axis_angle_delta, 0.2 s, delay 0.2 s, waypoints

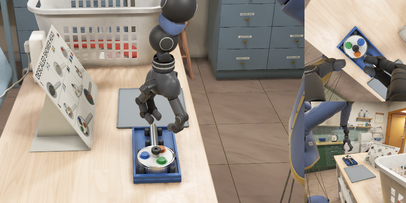R 537 125 144, 0 0 -100, 84 -54 0, 46, tips 0 -35 159, 15 34 160, -15 33 160. Base. Camera 291 1280 881, 20 -85 -49, -97 -23 0

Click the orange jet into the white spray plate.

done
